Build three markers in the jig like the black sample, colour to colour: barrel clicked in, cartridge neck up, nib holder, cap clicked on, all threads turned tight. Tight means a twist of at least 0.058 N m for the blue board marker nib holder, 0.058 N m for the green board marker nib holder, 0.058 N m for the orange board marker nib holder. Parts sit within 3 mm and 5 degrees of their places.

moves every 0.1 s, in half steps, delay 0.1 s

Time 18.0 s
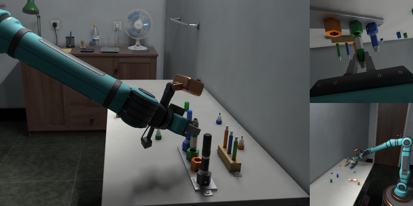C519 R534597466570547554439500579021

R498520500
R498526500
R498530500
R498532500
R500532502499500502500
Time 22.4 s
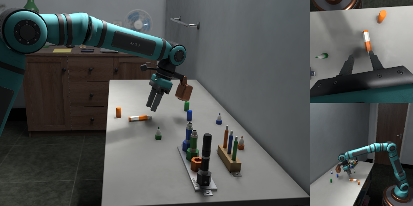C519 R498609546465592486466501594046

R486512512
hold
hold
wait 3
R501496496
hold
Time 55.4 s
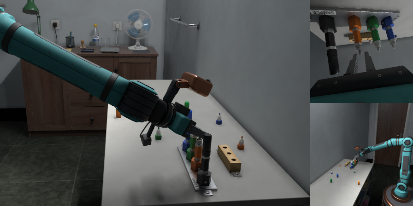C519 R537592453576552540453500588020

R544474619453472502500
R548496632435456504500
R547508628423446505500
R542516626418434508500
R541520630416424511500
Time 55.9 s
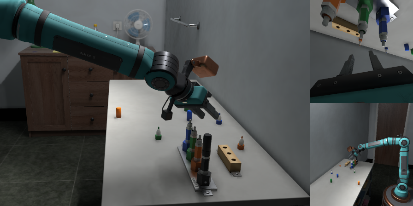C519 R547589478564569534431531566044

R542526636417414515500
R543528638420408518500
R543530638427402522500
R541530638435398527500
R540532634446396532500
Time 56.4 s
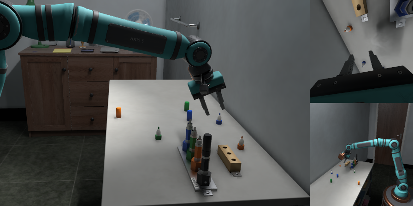C519 R556595507535592518409538486044

R538534633455398534500
R538534628463408534500
R538538628475422531500
R535540615484444525500
R527544590492466517500
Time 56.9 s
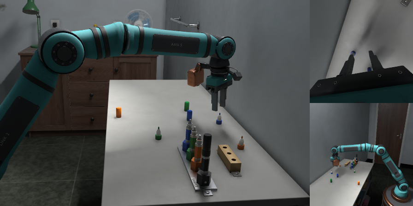C519 R566604538503600501440503420044

R517536558
R509522527
hold
R500500500502500500500
hold
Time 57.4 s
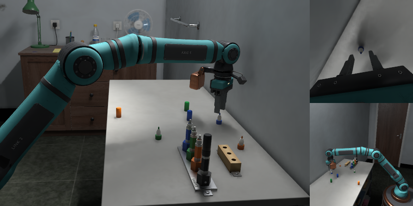C519 R568609546500600499445499416044

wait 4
R499496496
hold
hold
hold
R500520498
R500542498
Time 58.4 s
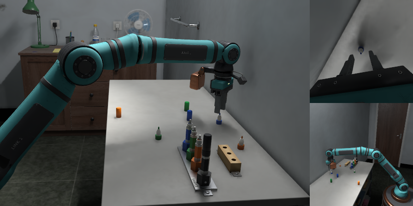C519 R568609545500600500445500416044

R501556498
R501552498
R500538498
R500526498
hold
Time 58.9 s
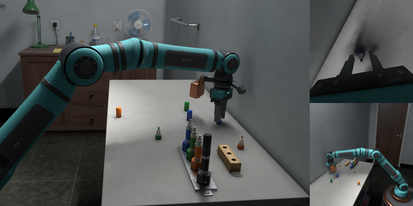C519 R568620545500600500445500416044

hold
hold
R498498499500500500471
hold
hold
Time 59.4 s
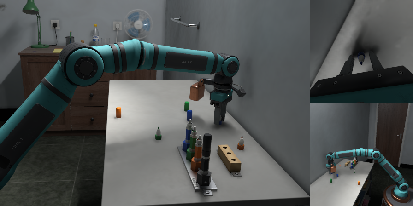C519 R569621545500600500445500416041

hold
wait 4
R486480479500498500500
R472464453500496500500
R450444416502488500500
R435436389502478500500
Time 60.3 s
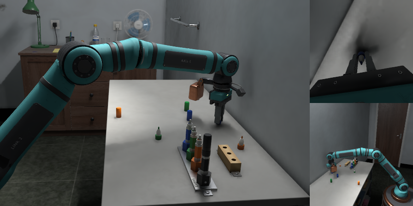C519 R567619543500600500446499416022

R425430373500466500500
R422428369498460500500
R424424369498456500500
R424424369498456500500
R426422368498456500500
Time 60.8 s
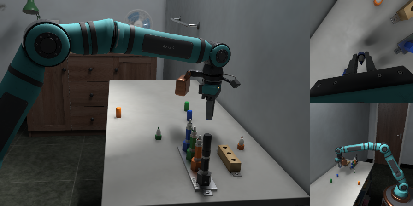C519 R550603514500600500471500404022

R426424368498456500500
R427430374498462500500
R431442381498470500500
R443470403498482500500
R460496430
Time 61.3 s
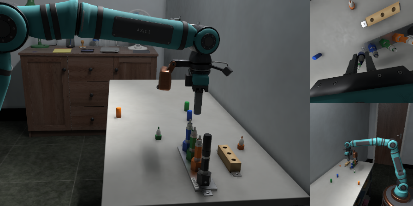C519 R535589487501600500499500400022

R478508460
hold
R495500495500498500500
hold
hold
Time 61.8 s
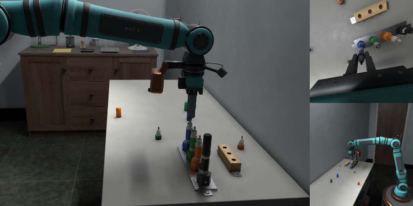C519 R531590480500600499501499400022

hold
R500508500
R500518500
R500526500
R498526500
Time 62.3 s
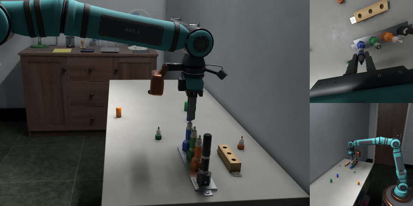C519 R532592480500600500502500400022

R498520500
R498514500
R498506500
hold
hold
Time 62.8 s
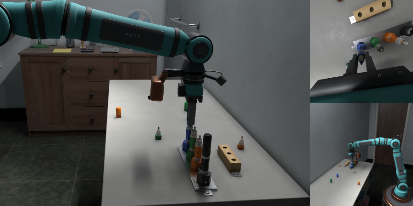C519 R532596480500600500502500400022

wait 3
R498498500
hold
hold
R498506500
R498512500500508500500
R498512500500546500500
R498506500500590500500
R498502500500622500500
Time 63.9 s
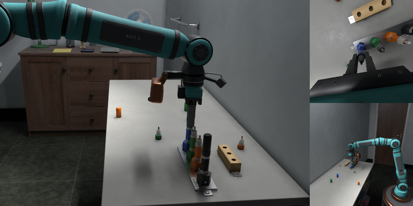C519 R532598481500600500494500400022

R498502500500634500500
R498502500502636500500
R498502500502636500500
R498502500502636500500
R498502500502638500500
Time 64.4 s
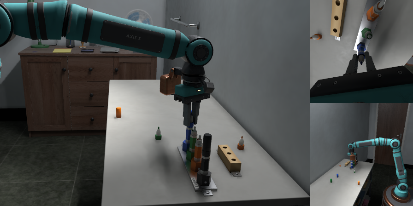C519 R531598481500600499415499447022

R498502500500638498500
R498502500500638498500
R498502500500636498500
R498502500500636498500
R498502500500638498500
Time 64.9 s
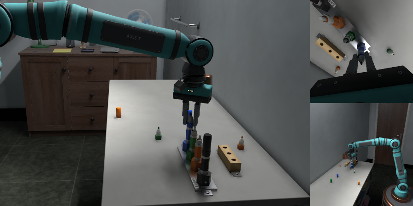C519 R531598481499600500410499544022

R498502500500638498500
R498502500500638498500
R498502500500636500500
R498502500500638500500
R498502500500638500500
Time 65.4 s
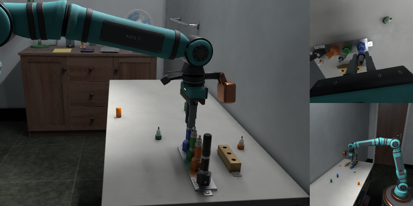C519 R531598481500600500490500600022

R498502500500638500500
R498502500500636500500
R498502500500636500500
R498502500500638498500
R498502500500638498500
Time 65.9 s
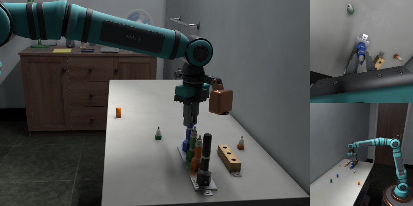C519 R531598481500600500580500561022

R498502500500638500500
R498502500502636500500
R498502500502636500500
R498502500500638500500
R498502500500638500500
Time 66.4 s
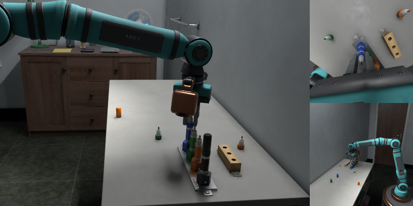C519 R531598481501600500593499464022

R498502500500618500500
R498502499500574500500
hold
hold
hold
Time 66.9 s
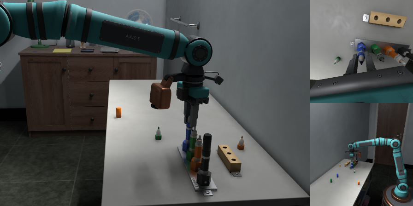C519 R531598481501600499545499411022

hold
R498502500500500500510
hold
hold
hold
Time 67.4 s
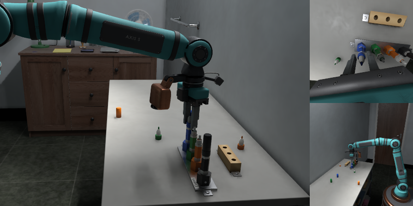C519 R532599481500600499545499411032

R498494499500480500500
R498492499500438502500
R498492499500398502500
R498494500500374500500
R498496500502366500500
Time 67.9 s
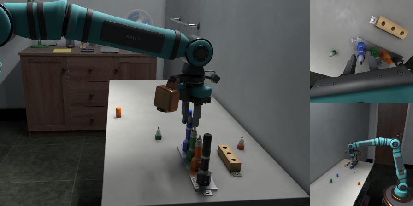C519 R531598481500600500576500434032

R498496500502364500500
R498496500500364500500
R498496500500364498500
R498496500500364498500
R498498499500364500500
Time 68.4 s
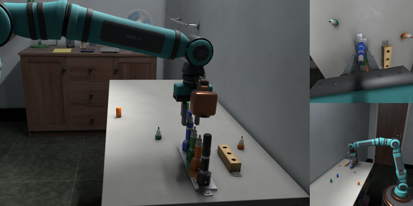C519 R531598481500600500596500530032

R498498499500364500500
R498498500500364500500
R498496500501364498500
R498496500502364500500
R498498499500364500500
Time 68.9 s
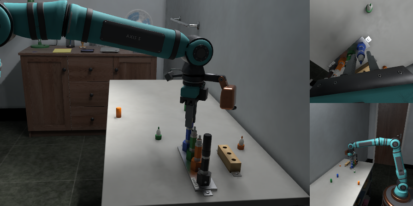C519 R531598481500600500525500597032

R498498499500364500500
R498498500500364500500
R498496500502364500500
R498498500502364500500
R498498499502364500500
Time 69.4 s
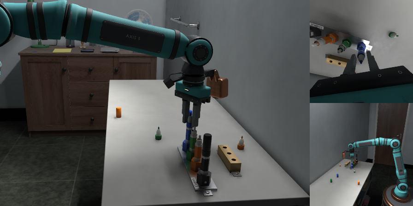C519 R531598481500600500431500572032

R498498499500364500500
R498498499500364500500
R498498500500364500500
R498498500500364500500
R498498500500364500500
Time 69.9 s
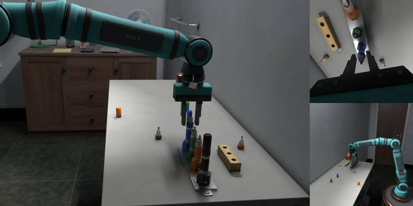C519 R531598481500600500405500469032

R498498500500364500500
R498498500500364500500
R500496500500364500500
R500496498498366500500
R498498499498400500500
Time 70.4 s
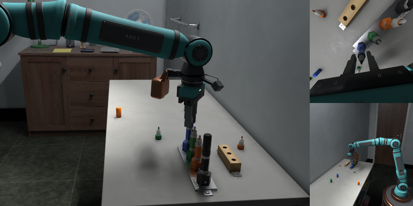C519 R531598481500600501467501406032

R498498500500444500500
R498498500500480500500
hold
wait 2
R498496500500500500484
hold
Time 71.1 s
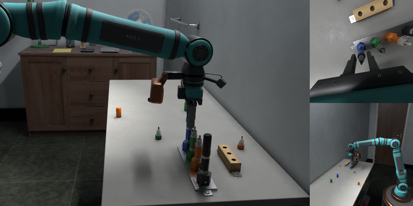C519 R531598481500600500501500400032

hold
hold
R498498499500518500500
R496498499500560500494
R496498499500602500500
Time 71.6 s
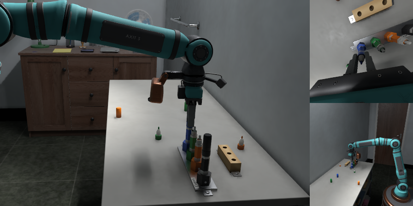C519 R531598481500600500490500401022

R496498499500626500500
R498498499500634500500
R498498500500636500500
R498498500500636500500
R498498500500636500500
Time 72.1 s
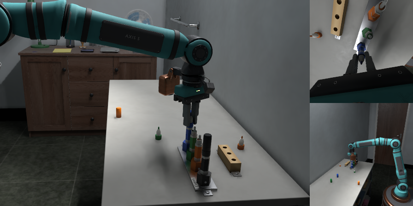C519 R531598481500600500412500453022

R498498500500636500500
R498498499500636500500
R498498499500636500500
R496498499502636500500
R496498501500636500500
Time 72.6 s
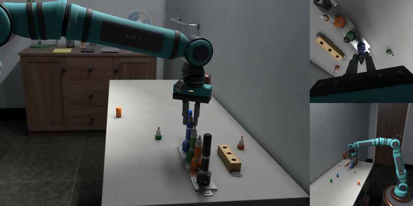C519 R531598481500600500409500541022

R498498500500636500500
R498498500500636500500
R498498500500636500500
R498498500500636500500
R498498500500636500500
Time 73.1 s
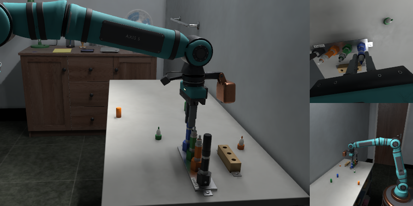C519 R531598481500600500487500599022

R498498500500636500500
R498498500500636500500
R498498500500636500500
R498498500500636500500
R498498500498636500500
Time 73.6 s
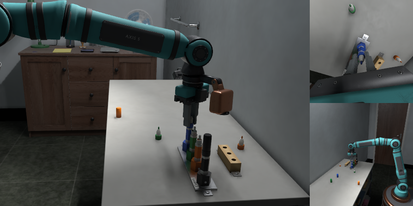C519 R531598481500600501578500563022

R498498500498636500500
R498498500500636500500
R498498499500636500500
R498498499500636500500
R498498499500636500500
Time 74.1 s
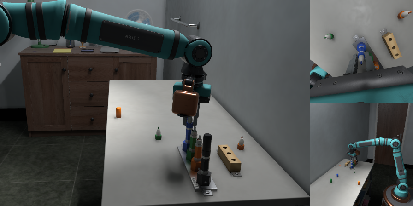C519 R531598481500600500594500467022

R498498500500634500500
R498498500500604500500
R498498500500560502500
hold
hold
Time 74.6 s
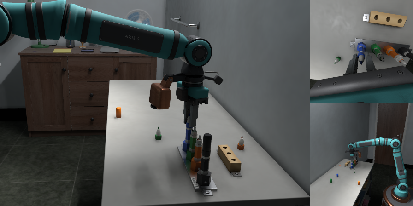C519 R531598481500600500545500411022

hold
R498498499500500500510
hold
hold
R498498500
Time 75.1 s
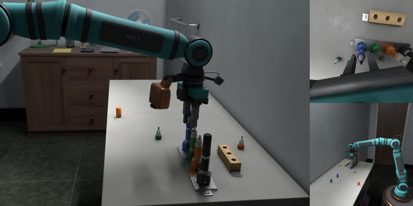C519 R531598481500600500545500410032

R498498500500498500500
R498498500500468500500
R498496500500424500500
R500496500500386500500
R500496500500368500500
R498498500500364498500
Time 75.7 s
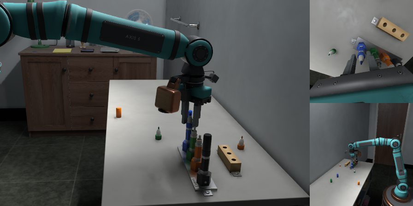C519 R531598481500600500579500439032

R498498500500364498500
R496496501500364498500
R498496500500364500500
R498498500500364500500
R498498499500364500500
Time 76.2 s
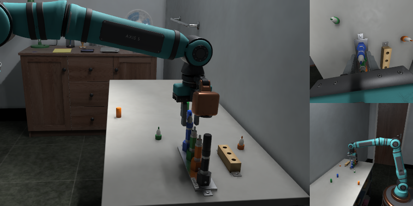C519 R531598481500600500589500545032

R498498499500364500500
R498496499500364500500
R498498500500364500500
R498498500502364500500
R498498500502364500500
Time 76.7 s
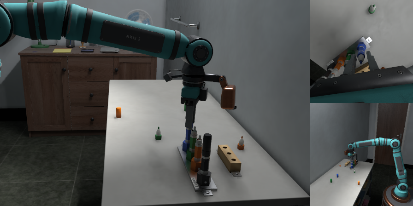C519 R531598481500600500508500600032

R498496499502364500500
R498496500500364500500
R498498500500364500500
R498498500500364500500
R500498498502364500500
